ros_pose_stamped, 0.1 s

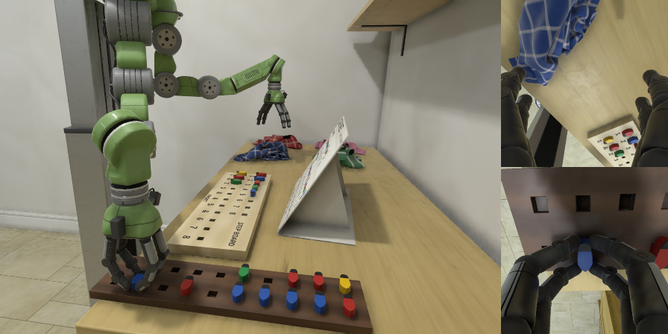R 210 -626 34, 0 0 -100, 98 -17 0, 8, tips 19 -11 147, 18 13 147, -18 12 147, -18 -11 147. L 520 311 189, 0 0 -100, 73 -68 0, 126, tips 18 74 147, 18 -74 147, -18 -74 147, -18 74 147. Base. Camera 406 -1120 379, 1 96 -27, 100 0 1
right_pose: {position: {x: 0.2100, y: -0.6262, z: 0.0335}, orientation: {x: -0.766, y: -0.643, z: -0.001, w: 0.001}}
right_gripper: {position: 0.0080}
right_thumb: {thumb_x: 0.0185, thumb_y: -0.0114, thumb_z: 0.1468}
right_index: {index_x: 0.0184, index_y: 0.0126, index_z: 0.1467}
right_middle: {middle_x: -0.0184, middle_y: 0.0121, middle_z: 0.1468}
right_ring: {ring_x: -0.0184, ring_y: -0.0110, ring_z: 0.1466}
left_pose: {position: {x: 0.5196, y: 0.3110, z: 0.1888}, orientation: {x: 0.917, y: 0.398, z: 0.001, w: 0.002}}
left_gripper: {position: 0.1261}
left_thumb: {thumb_x: 0.0184, thumb_y: 0.0740, thumb_z: 0.1466}
left_index: {index_x: 0.0184, index_y: -0.0741, index_z: 0.1465}
left_middle: {middle_x: -0.0184, middle_y: -0.0741, middle_z: 0.1465}
left_ring: {ring_x: -0.0184, ring_y: 0.0741, ring_z: 0.1465}
base: {forward: 0.0000, left: 0.0000, turn_left: 0.000}

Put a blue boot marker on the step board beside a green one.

right_pose: {position: {x: 0.2100, y: -0.6268, z: 0.0475}, orientation: {x: -0.766, y: -0.643, z: -0.001, w: 0.001}}
right_gripper: {position: 0.0000}
right_thumb: {thumb_x: 0.0183, thumb_y: -0.0025, thumb_z: 0.1428}
right_index: {index_x: 0.0184, index_y: 0.0003, index_z: 0.1418}
right_middle: {middle_x: -0.0184, middle_y: 0.0012, middle_z: 0.1417}
right_ring: {ring_x: -0.0184, ring_y: -0.0003, ring_z: 0.1417}
left_pose: {position: {x: 0.5198, y: 0.3106, z: 0.1889}, orientation: {x: 0.917, y: 0.398, z: 0.001, w: 0.002}}
